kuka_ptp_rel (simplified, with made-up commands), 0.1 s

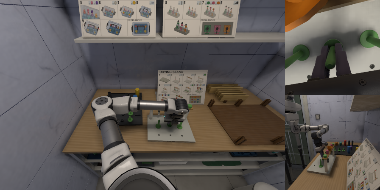R joints -34 88 94 126 108 88 89, 635 -190 70, 25 -1 -97, -4 -100 0, 11. Torso joints 634. Base. Camera 255 -1 635, 76 -1 -65, -1 -100 0

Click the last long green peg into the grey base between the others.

PTP_REL {A1 0.01, A2 -0.17, A3 0.38, A4 -0.04, A5 0.36, A6 -0.20, A7 -0.05}
GRIP(0.0)
